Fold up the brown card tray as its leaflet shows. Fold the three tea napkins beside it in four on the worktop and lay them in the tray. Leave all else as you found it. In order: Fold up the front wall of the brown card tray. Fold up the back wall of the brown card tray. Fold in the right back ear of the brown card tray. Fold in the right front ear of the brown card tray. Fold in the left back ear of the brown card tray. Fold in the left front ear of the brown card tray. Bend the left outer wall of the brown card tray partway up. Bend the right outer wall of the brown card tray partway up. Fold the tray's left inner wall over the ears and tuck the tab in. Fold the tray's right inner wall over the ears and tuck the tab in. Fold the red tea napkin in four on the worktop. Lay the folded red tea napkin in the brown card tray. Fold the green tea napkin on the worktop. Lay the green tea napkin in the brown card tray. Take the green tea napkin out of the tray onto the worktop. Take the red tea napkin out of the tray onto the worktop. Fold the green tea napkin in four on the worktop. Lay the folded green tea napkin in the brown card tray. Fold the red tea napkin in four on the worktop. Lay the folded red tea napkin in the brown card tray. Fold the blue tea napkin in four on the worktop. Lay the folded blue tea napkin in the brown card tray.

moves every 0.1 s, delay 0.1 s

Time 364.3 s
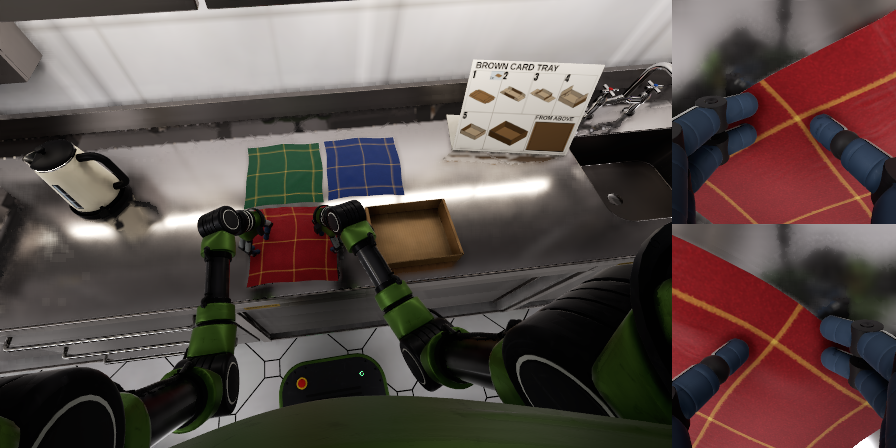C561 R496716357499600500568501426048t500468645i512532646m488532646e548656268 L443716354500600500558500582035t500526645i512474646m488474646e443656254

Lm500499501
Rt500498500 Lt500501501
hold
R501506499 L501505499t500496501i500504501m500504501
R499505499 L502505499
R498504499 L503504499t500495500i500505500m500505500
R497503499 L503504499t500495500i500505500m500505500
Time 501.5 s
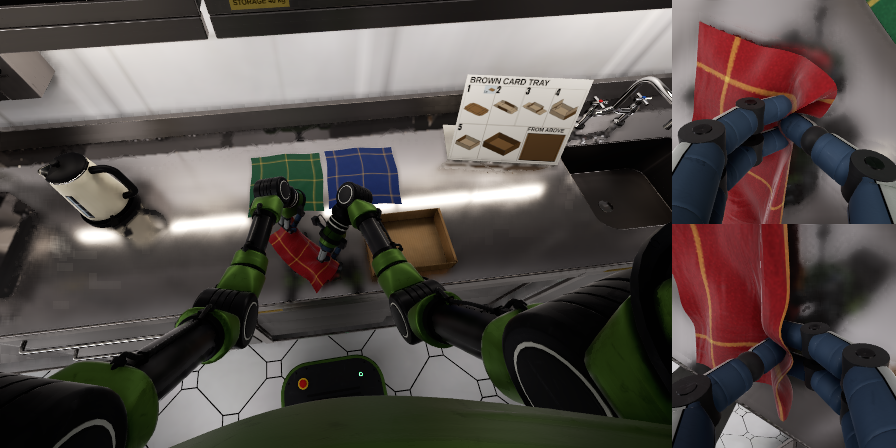C561 R494722345488598487564518575000t500493644i512502646m488502645e541651285 L463723371489598486564518575000t500507646i512496647m488497646e448646280

R513508510497500502500 L512507512498500503500
R513506509497500502500 L511506511498500503500
R512505509498500502500 L510504510498500503500
R511504508498500502500 L509503509498500502500
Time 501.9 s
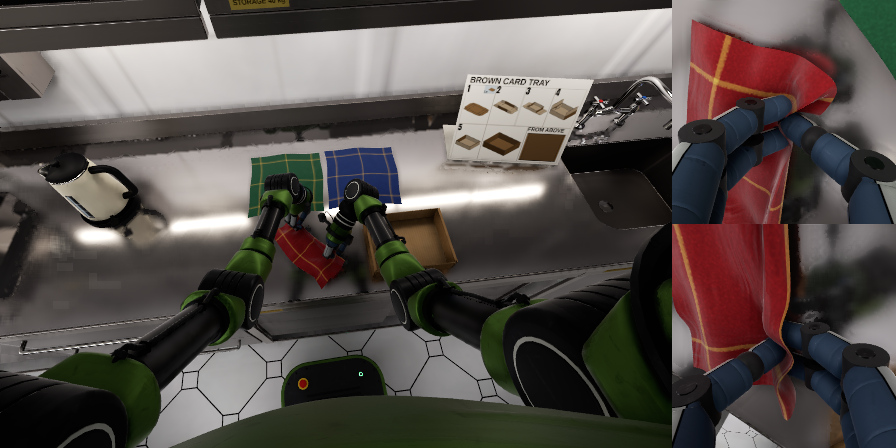C561 R497725348486598484563522574000t500493644i512502646m488502645e541649291 L467725375486598484564522574000t500507646i512496647m488497646e451641288

R511504507498500502500 L508502508498500502500
R510502507 L508502508498500502500
R509502506498500501500 L507501507498500502500
R507501504 L505500505
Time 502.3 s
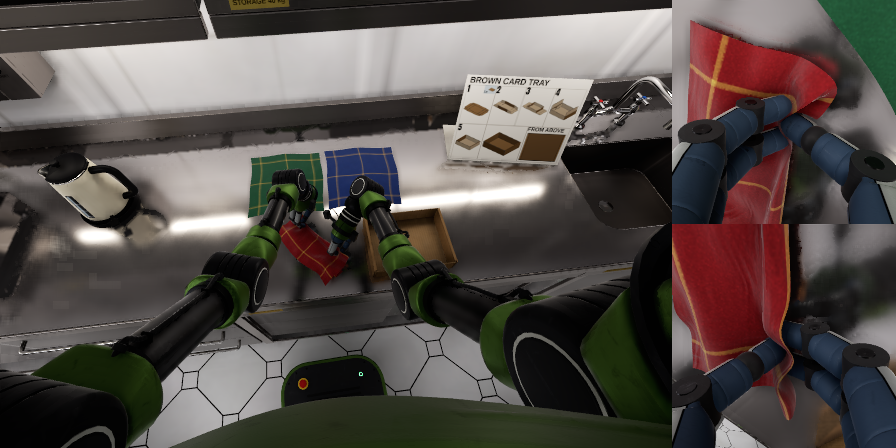C561 R500726351484597482563525574000t500493644i512502646m488502646e541647295 L469726378484597481563525573000t500507646i512496647m488497646e453637295

hold
hold
hold
hold
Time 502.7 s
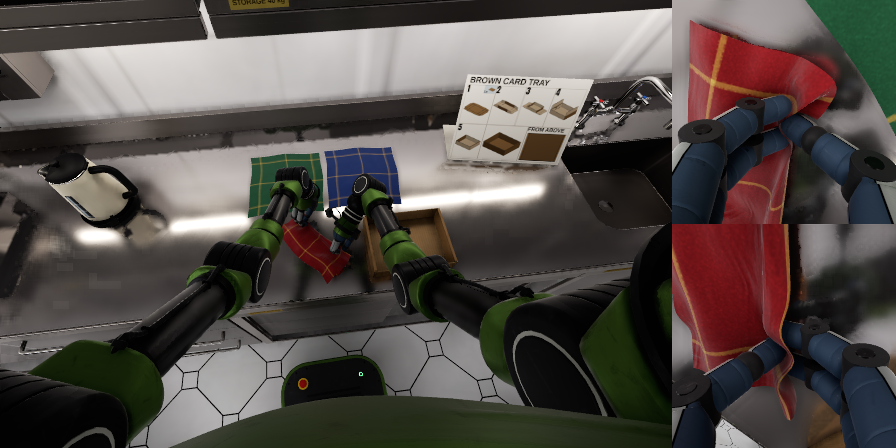C561 R505729352483597481563526573000t500493644i512502646m488502646e545648297 L474729379483596480564526573000t500507646i512496647m488497646e458636299

R500500499500501500500t500523487i500483490m500483490 L500499500t500473483i500522487m500517490
Rt500507496i500499497m500499497 Lt500491493i500505495m500502497
R501501500t500487501i500516500m500516500 L501499501t500512499i500486499m500484501
R502500501t500480502i500522501m500521501 L502499501501500500500t500520500i500483500m500483501
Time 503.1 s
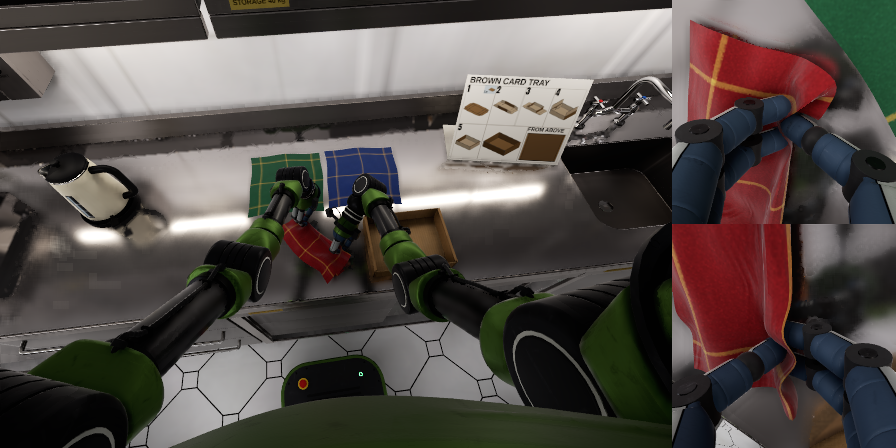C561 R501726352483597480563526573000t500493643i512504645m488504645e542646297 L471726379483597480563526573000t500507645i512495646m488495645e455633299

R503500502501500499500t500478502i500523501m500523501 L502499501t500522501i500477501m500478501
R503499502502500498500t500489501i500513501m500513501 L503498501502500499500t500512501i500486501m500487501
R503498502t500497500i500505500 L502498501502500498500i500493500
R503498502503500498500m500501500 L502498501503500498500i500499500
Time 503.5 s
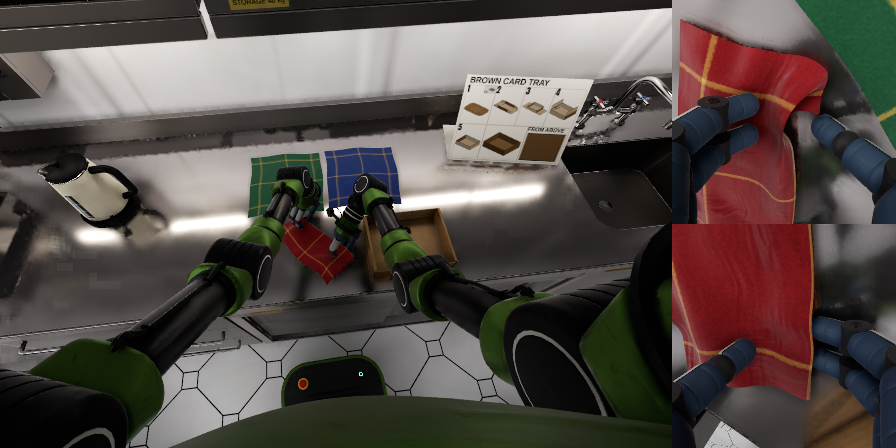C561 R506729353484597481564525573037t500472645i512526646m488526646e545648298 L475729381483597481564525573036t500528645i512474647m488475647e459635300

R503498502503500497500 L502498501503500497500
R503499503504500496500 L503498502504500496500t500499500
R503499503505500496500 L504498503505500496500
R504499504505500496500 L504499504505500496500
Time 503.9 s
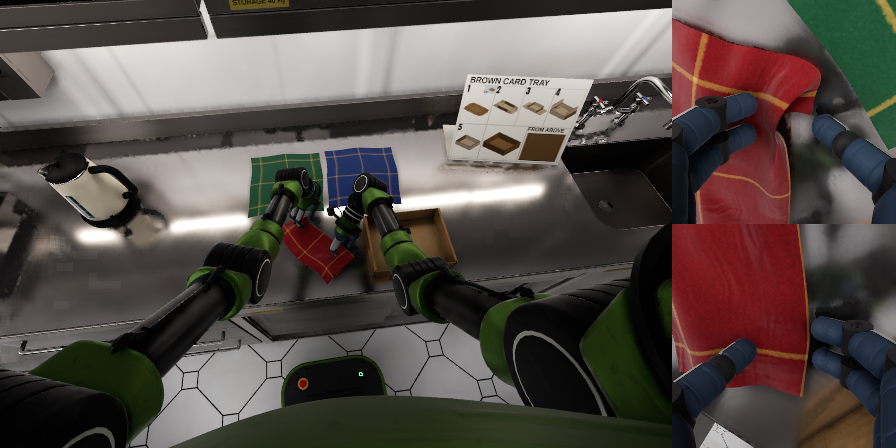C561 R503726354487598484564520574037t500473645i512526646m488526646e542646296 L472726381486598485564520574036t500527645i512474647m488474647e454634298

R505499505505500496500 L505499504505500496500
R506499506505500496500 L506499506505500496500
R507499507505500495500 L507499507505500495500
R507499508505500495500 L507499507505500496500
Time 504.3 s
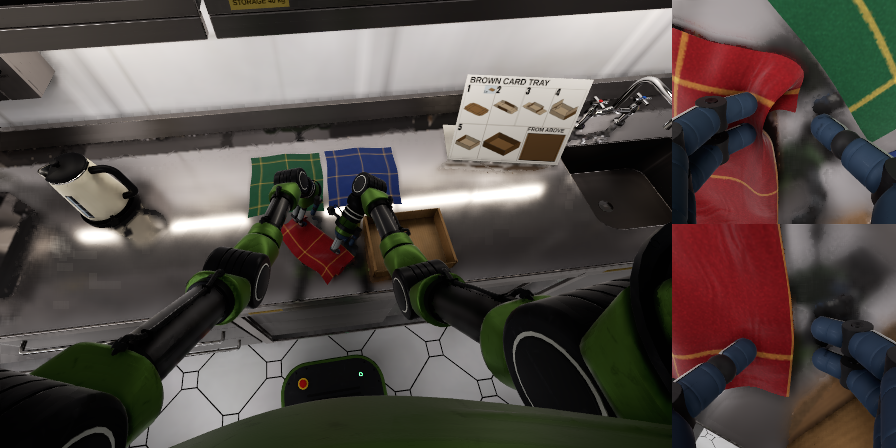C561 R505726356491599490565514575037t500473645i512526646m488526646e542647295 L474726383491599490565514575036t500527645i512474647m488474647e454635296

R507498507505500495500 L507498507505500495500
R507497507505500496500 L507496506505500496500
R507492505504500497500 L506492505504500496500
R505488504503501497500 L505487504504500497500
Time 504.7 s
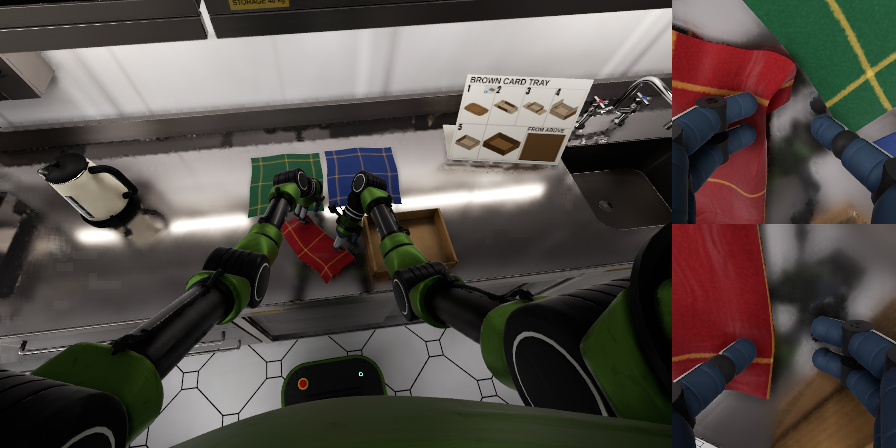C562 R513729356496600495566506575037t500473645i512526646m488526646e548650291 L482729382495600495565507576036t500527645i512474647m488474647e459638293

R503481501503502497500 L503480501503500497500
R500475499503504497500 L500475498503500498500
R496470495503508498500 L496470494503500498500
R492467491502512498500 L492467490502500498500
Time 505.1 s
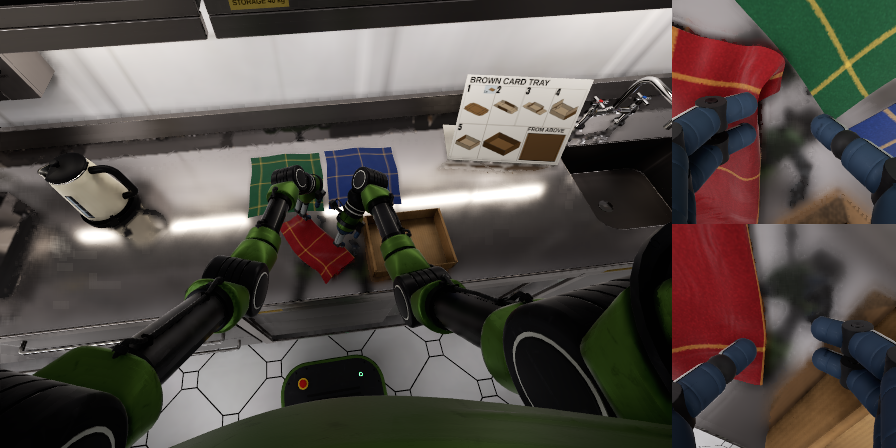C561 R512723360499600498568502573037t500473645i512526646m488526646e546651292 L482723387498600499566502575036t500527645i512474647m488474647e456640294

R489467486501516499500 L488467486
R487469484501518499500 L486469484
R487475484500519500500 L486475484
R488482485500518500500 L488482486500500500500
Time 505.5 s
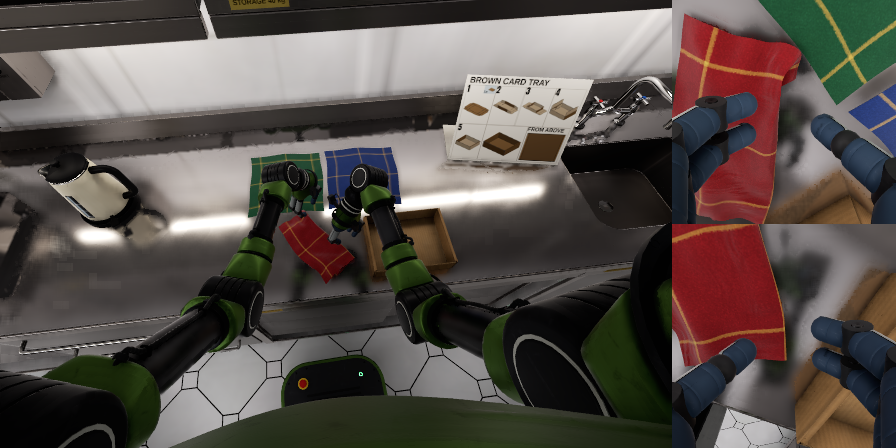C561 R505710356500600500579500562037t500473645i512526646m488526646e544651285 L474710383500600500565500576036t500527645i512474647m488474647e451643285

R492489490500513500500 L492489490
hold
R498498497500503500500
hold
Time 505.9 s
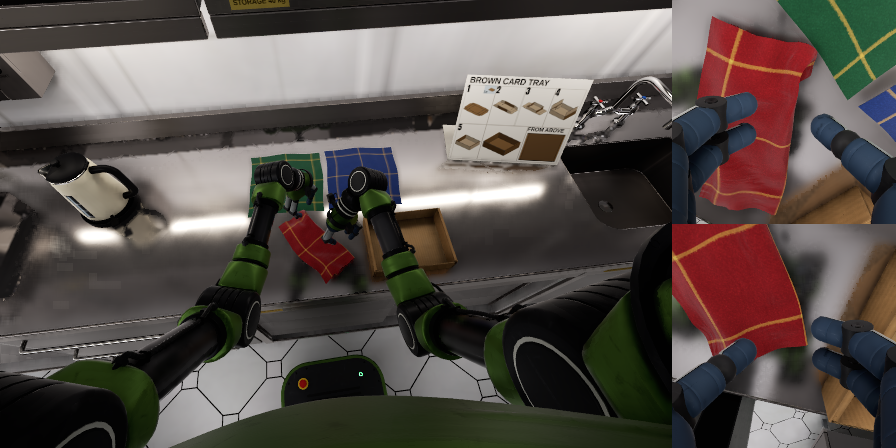C561 R503707354500600500586500550037t500473645i512526646m488526646e544653280 L472707381500600500565500576036t500527645i512474647m488474647e449646281

hold
hold
R500500499500497500500 L501502498
R500501499500494500500 L503505498
R500502500500492500500 L504509498500501500500
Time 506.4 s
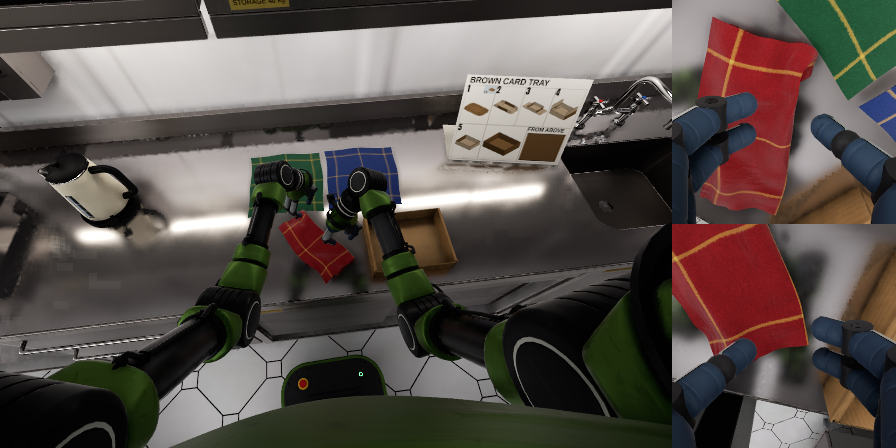C561 R503707353500600500586500550037t500473645i512526646m488526646e544653280 L472707380500600500565500576036t500527645i512474647m488474647e449646281

R500504500500490500500 L504510499
R501506500500489500500 L504512499
R501508499500488500500 L505513498500501500500
R501510500501488500500 L505515498500501500500
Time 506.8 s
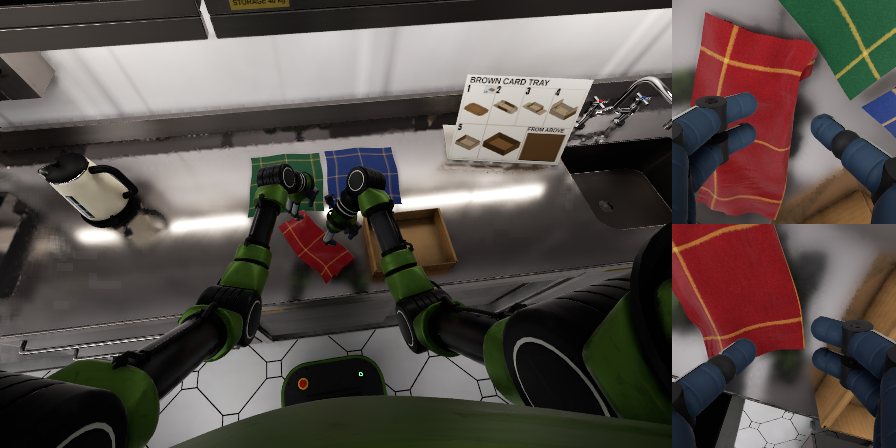C561 R503708354500600500581500558037t500473645i512526646m488526646e544652282 L473710380500600500566500575036t500527645i512474647m488474647e450645281

R500512500501488500500 L505516498500502500500
R500515499500489500500 L504517498
R500517499500491500500 L503518498
R500519499500493500500 L502518498
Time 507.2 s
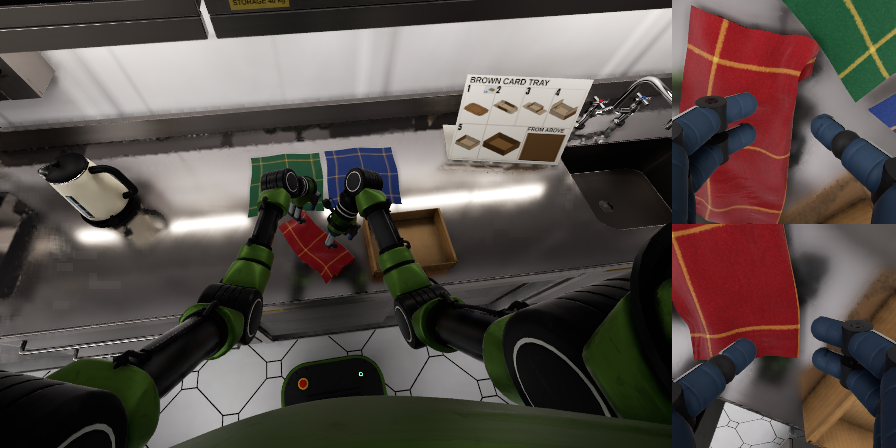C561 R503712354500600500573500568037t500473645i512526646m488526646e543651284 L474715380499600500567501574036t500527645i512474647m488474647e450645282

R501519500501495500500 L501518499
R501519500 L501517499
R500519499500498500500 L500516499
R500519499 L500515498
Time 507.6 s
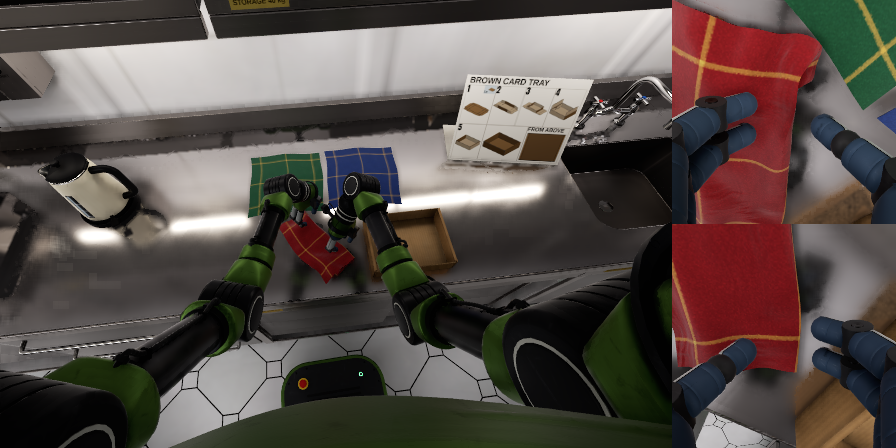C561 R503718354500600501568499573037t500473645i512526646m488526646e542651285 L475721380500600500567501574036t500527645i512474647m488474647e451644284

R500519499 L500513499
R500519499 L500512499
R500517499 L500510499
R500512499
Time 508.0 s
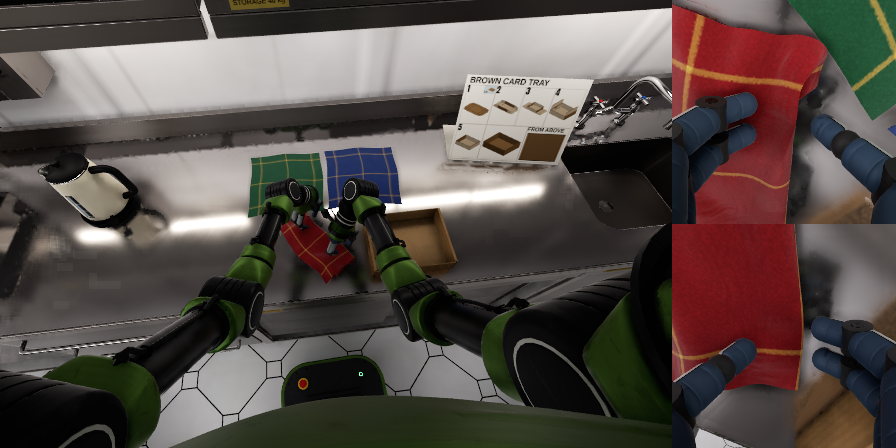C561 R503724354500600500568500574037t500473645i512526646m488526646e542650286 L475726380500600500567501574036t500527645i512474647m488474647e451643285

R500506499
hold
hold
hold
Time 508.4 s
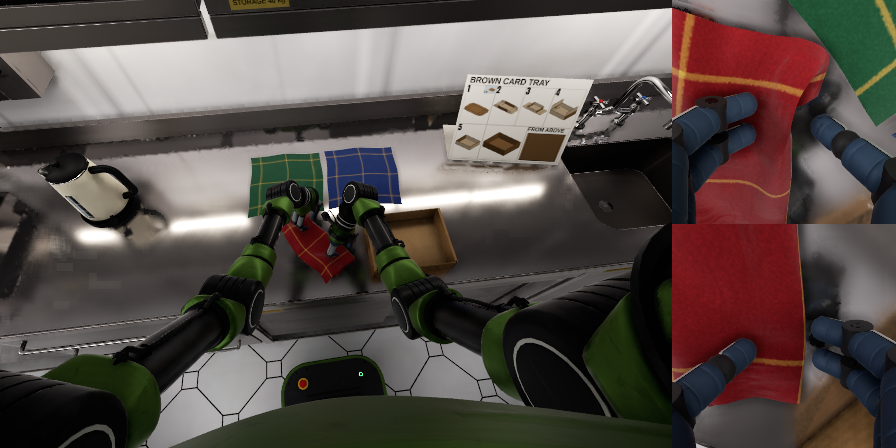C561 R503728354500600500568500574037t500473645i512526646m488526646e541650287 L475727380500600500567500574036t500527645i512474647m488474647e451643286

L499500499
R500500499 L499501499
R500501499 L500501499
L500502499
R500501499
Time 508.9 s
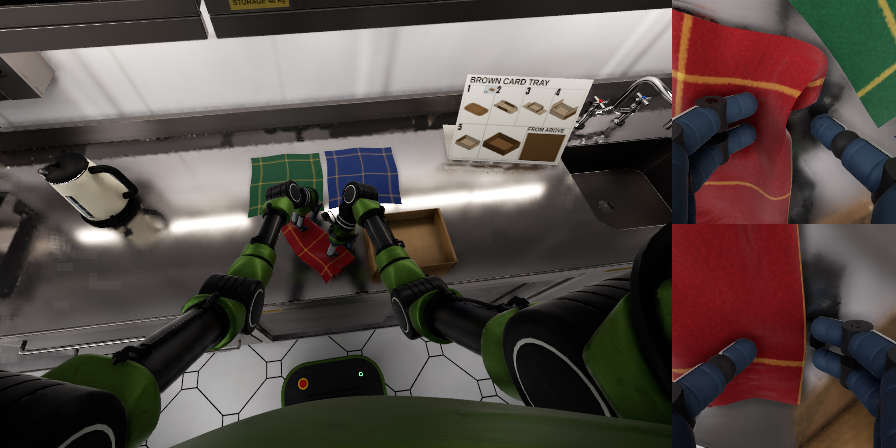C561 R503728354500600500568500574037t500473645i512526646m488526646e542650287 L475728380500600500567501574036t500527645i512474647m488474647e451643286

R500501499 L500502499
R500501499
hold
hold
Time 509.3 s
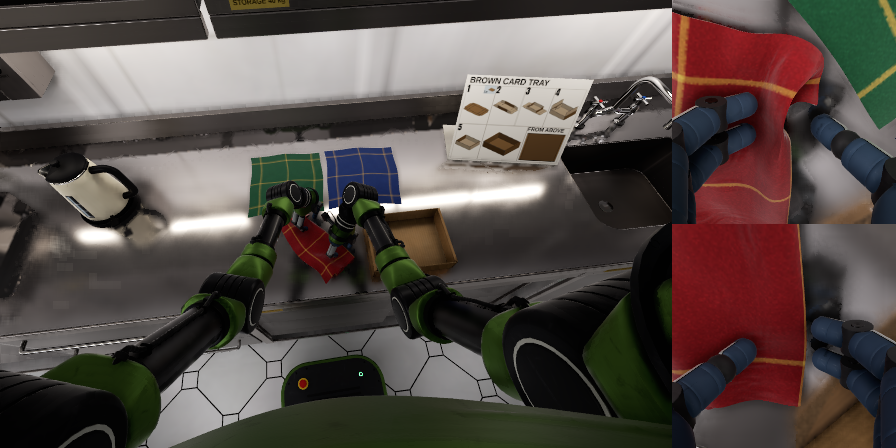C561 R503728354500600500568500574037t500473645i512526646m488526646e541650287 L475728380499600500567501574036t500527645i512474647m488474647e451642287

hold
Rt500504500i500496500m500496500 Lt500495500i500505500m500505500
hold
Rt500504500i500496500 Lt500495500i500505500m500505500
Rt500504500i500496500m500496500 Lt500495500i500504500m500505500
Rt500504500i500496500 Lt500495500i500504500m500505500
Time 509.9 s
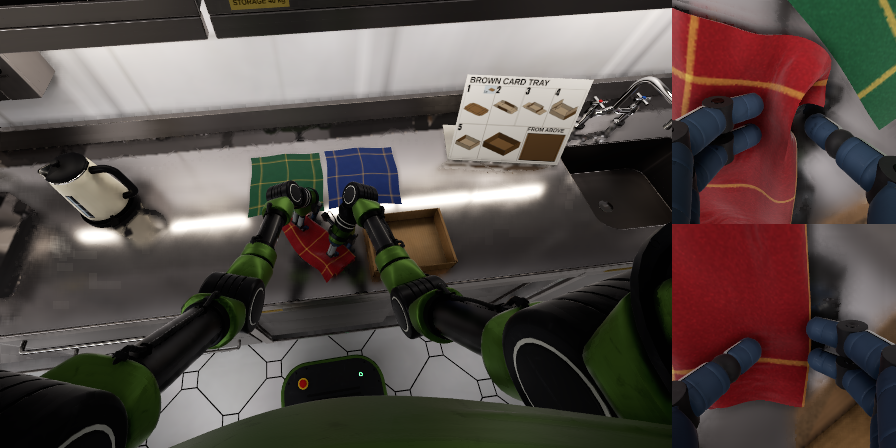C561 R503728354500600500568500574030t500476645i512523646m488523646e541650288 L475728380499600500567501574027t500522645i512479646m488478647e451642287

Rt500504500i500496500m500496500 Lt500495500i500504500m500505500
R500500499t500504500i500496500m500496500 Lt500495500i500504500m500505500
R500501499t500504500i500496500 Lt500495500i500504500m500505500
Rt500504500i500496500m500496500 L500501498t500495500i500504501m500505500
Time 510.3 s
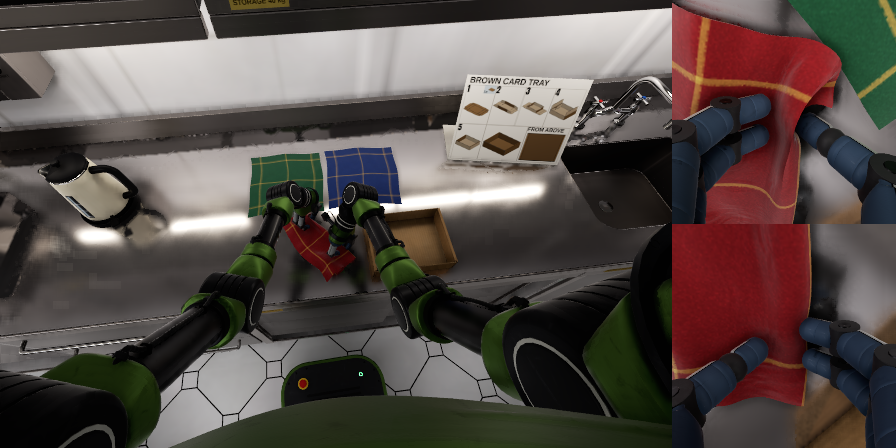C561 R503728354500600500568500574020t500481645i512518646m488519646e541650288 L475729380499600500567501574016t500516645i512483646m488484646e451642287

R500502499t500504500i500496500m500496500 Lt500495500i500504501m500505500
Rt500504500i500496500 Lt500495500i500504500m500505500
R500501499t500504500i500495500m500495500 Lt500495500i500505500m500505500
Rt500499500i500495500 Lt500495500i500504500m500505500
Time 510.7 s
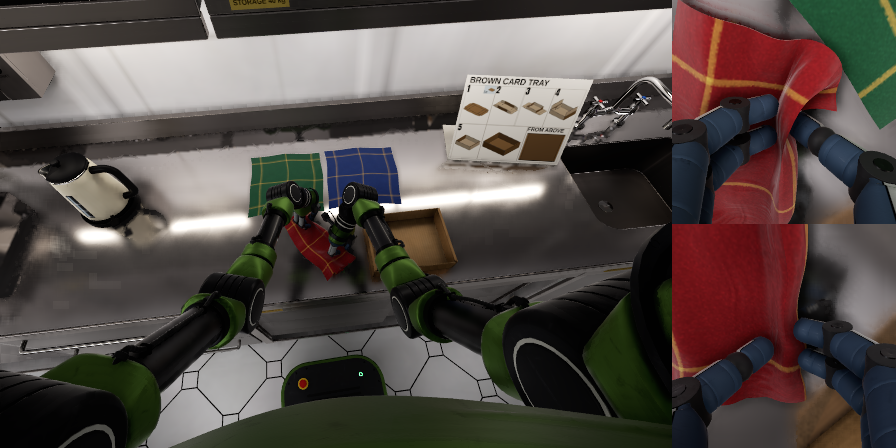C561 R503729354500600500568500574014t500485645i512514647m488516647e541650288 L475729380499600500567500574004t500510646i512489646m488489647e451642287

Rt500498500i500495500m500495500 Lt500494499i500505500m500505500
Ri500495500m500495500 Lt500495499i500505500m500505500
Ri500495500m500495500 Lt500498499i500501500m500506500
R500501499i500495500m500495500 Lm500507499
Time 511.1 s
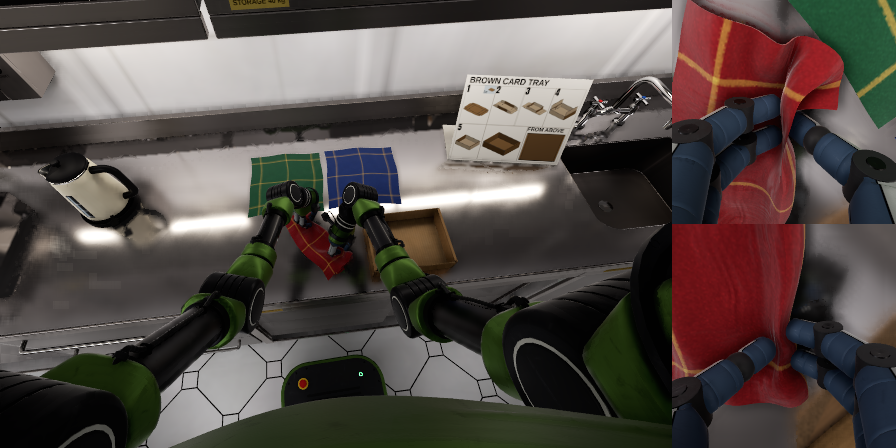C561 R503729355500600500568500574007t500486645i512509647m488510647e541650288 L475728380499600500567500574000t500509647i512490647m488492647e451642287

Ri500495500m500495500 L499501498t500495498i500503499m500503499
Ri500494500m500495500 Lt500483492i500512495m500510494
Rm500495500 Lt500473484i500520490m500518489
R500502498i500498499m500499499 L500501499t500468479i500525487m500524486
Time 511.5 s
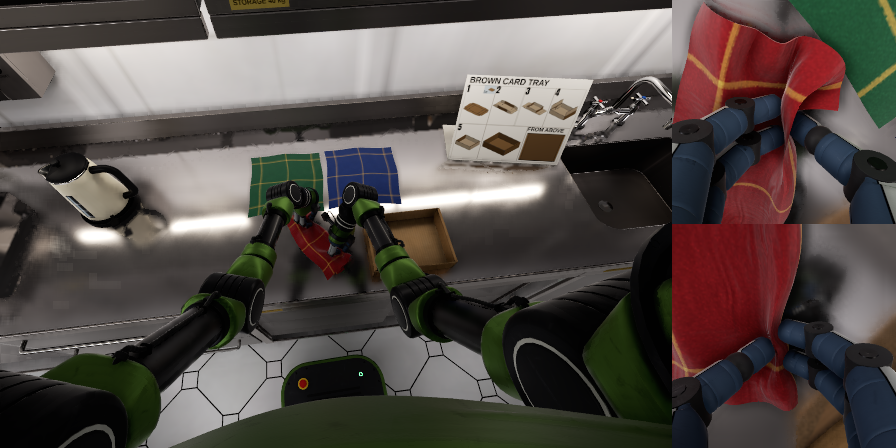C561 R503729355500600500568500574002t500485645i512504647m488505647e541650288 L475728380500600500567500574000t500509647i512491647m488495647e451642287

Rt500513495i500490495m500491495
R500501498t500523489i500482490m500483491
Rt500527485i500478487m500479488
Ri500479487
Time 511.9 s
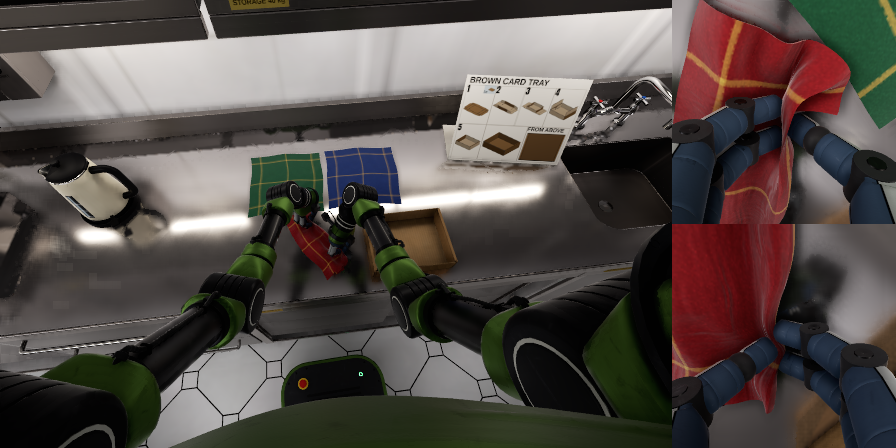C561 R503729354500600500568500574000t500488644i512501646m488502646e541650288 L475728380499600500567500574000t500508646i512491646m488494647e451642287

R501501499 L500501499
hold
hold
hold
hold
R500501499
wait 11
R500495499501500499500 L499496499501501499500
R500489500502501498500 L499490500502501498500
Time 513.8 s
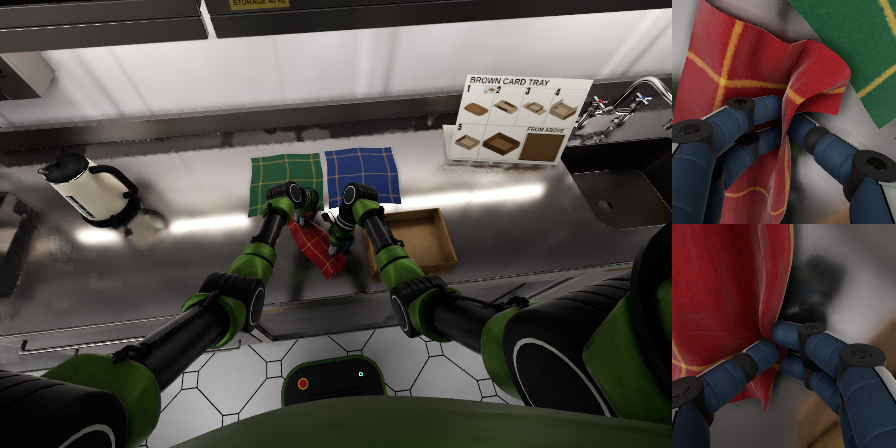C561 R503729355500600500568500574000t500489643i512500646m488501646e541650288 L475728380499600500567500574000t500508646i512491646m488494647e451642287

R499483500 L499485501502501497500
R499480500502501498500 L499481501503501497500
R498479500503501498500 L500479501503501497500
R498479500503501497500 L500479502503501497500
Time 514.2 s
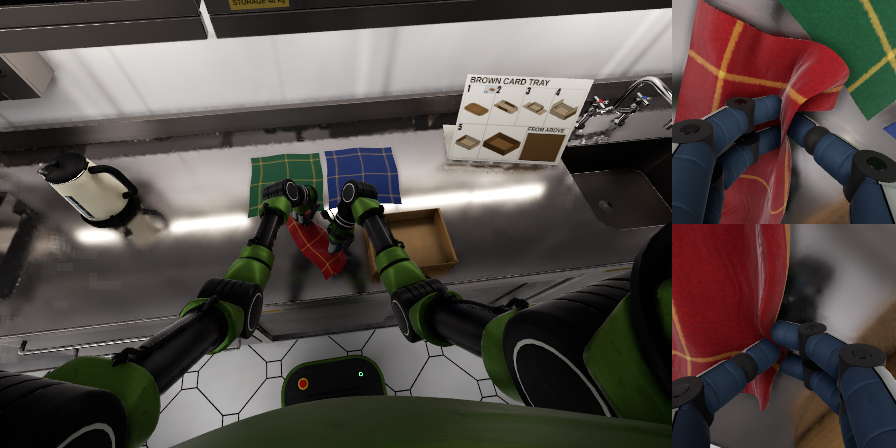C562 R509727351502600502568497573000t500489643i512500646m488501646e547653283 L481727377502600502568497573000t500508646i512491647m488494647e456646281

R498479501503501497500 L500479502503501497500
R498479502503501497500 L499479503503501497500
R499479502503501497500 L498479503503501497500
R499479502503501496500 L498478503503501497500
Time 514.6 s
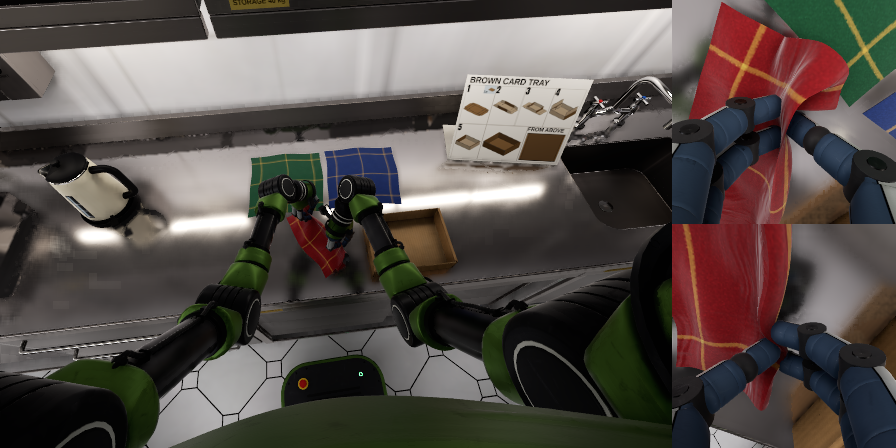C561 R502718355505600506569492572000t500489643i512500646m488501646e542651284 L475718382505600505569492572000t500508646i512491647m488494647e449645282

R498478502504501496500 L499478502503501496500
R498476502504501496500 L499476502504501496500
R498475502504501496500 L499475502504501496500
R498473502505501495500 L498473503505501495500
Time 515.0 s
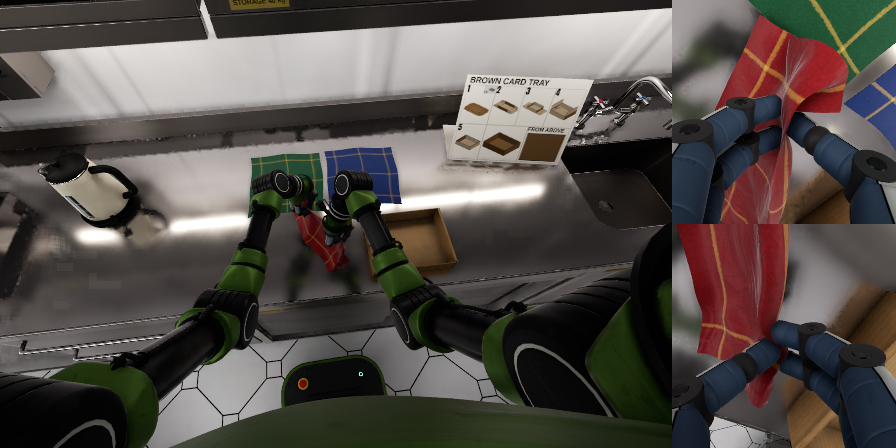C561 R502711356509599510569487571000t500489643i512500646m488501646e541651283 L475711383509599509569487571000t500508646i512491647m488494647e448646280

R497474502505501495500 L498473503505501495500
R497475502505501495500 L497475503505501495500
R496479501504500495500 L498478502504501496500
R496483500504500496500 L497483501504500496500
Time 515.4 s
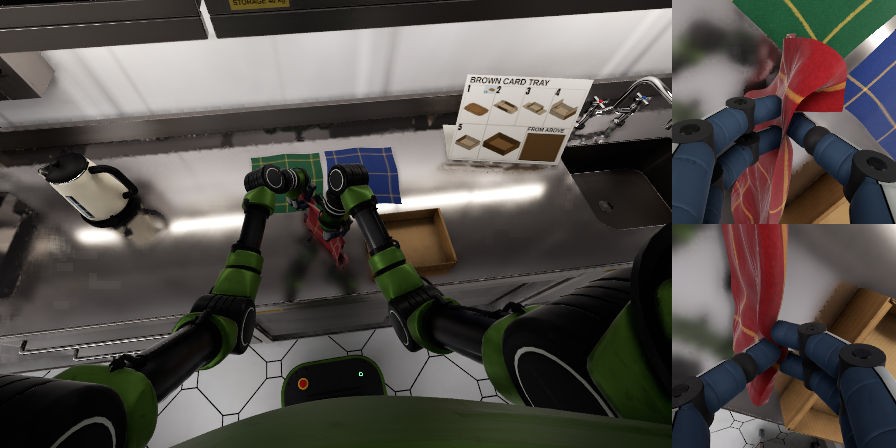C561 R501703358514598515569480569000t500489643i512500646m488501646e540651282 L474703384514598514569480569000t500508646i512491647m488494647e447647278

R496490499503500497500 L496490499503500497500
R494497497502500498500 L494497496
R492503493502499498500 L491503493502499498500
R489508490 L488508489
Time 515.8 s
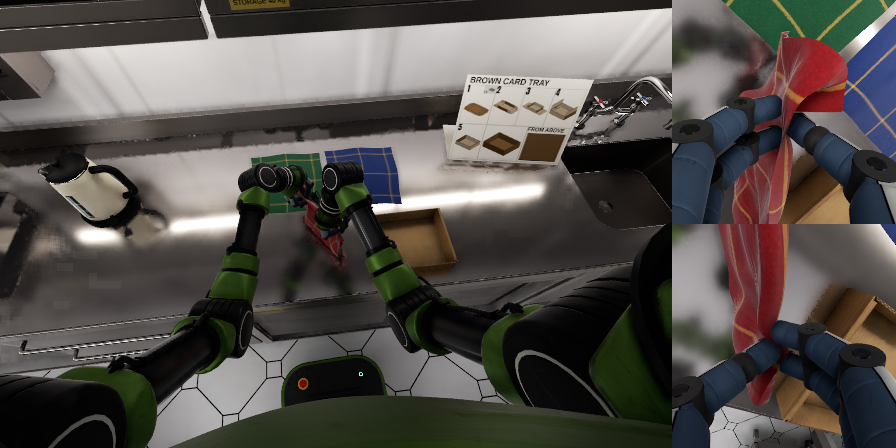C561 R500700358518597517568475569000t500489643i512500646m488501646e539651282 L473700384517597517568476569000t500508646i512491647m488494647e446648276

R487511487501498499500 L485511486501498499500
R486513486 L484512485
R485515485500498500500 L483514483
R485517484 L483517482500498500500
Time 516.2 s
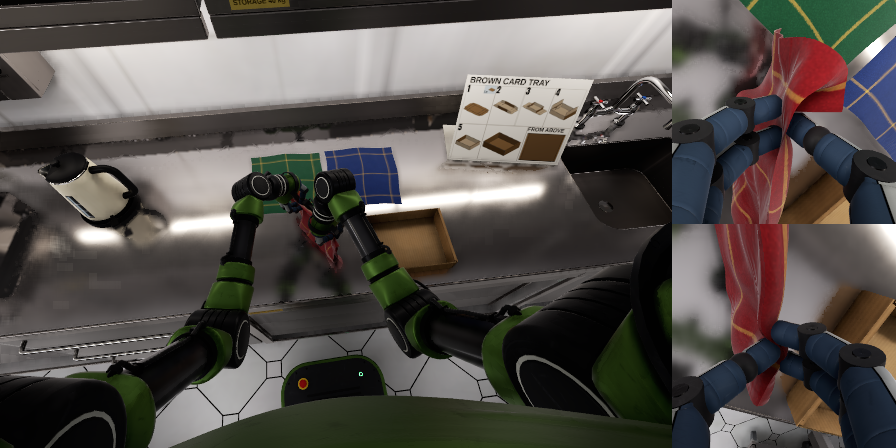C561 R496704354518596519567474570000t500489643i512500646m488501646e539652280 L468704380518597518567474570000t500508646i512491647m488494647e445650272

R484519482 L483519480
R484520481500498500500 L482521480500498500500
R484521480 L482521479
R484521480 L482521479500499500500
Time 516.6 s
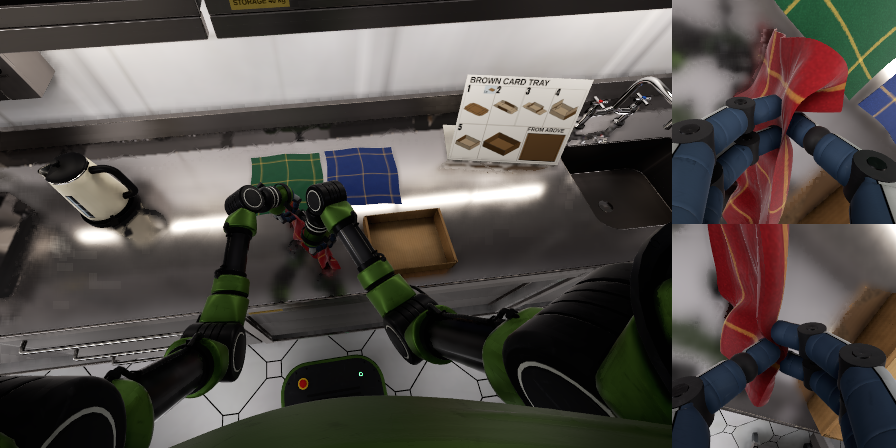C561 R491710349518596519566474571000t500489643i512500646m488501646e538653278 L463710375518597518566474571000t500508646i512491647m488494647e443652266

R484520481500499501500 L483520480500499500500
R485519482500499501500 L484519481500498500500
R486518483 L485518482
R487517484500499500500 L486517483
